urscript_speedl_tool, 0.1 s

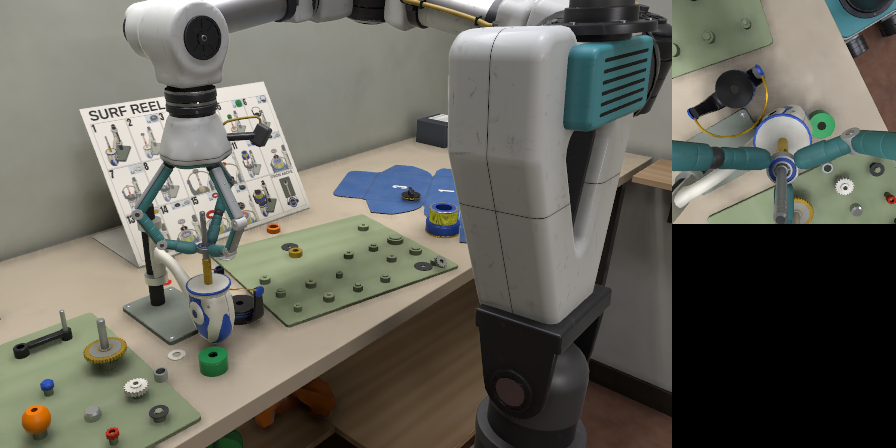R -168 359 701, 0 100 0, -24 1 -97, 20, tips 0 -18 167, 14 7 167, -14 8 167. Camera 486, 0 39 92, 100 -1 0

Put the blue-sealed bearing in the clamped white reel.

speedl(in_tool([0.002, 0.002, 0.033, 0.00, 0.00, 0.00]), a=5)
rq_move(247)
set_thumb([0.000, 0.000, 0.000])
set_index([0.000, 0.000, 0.000])
set_middle([0.000, 0.000, 0.000])
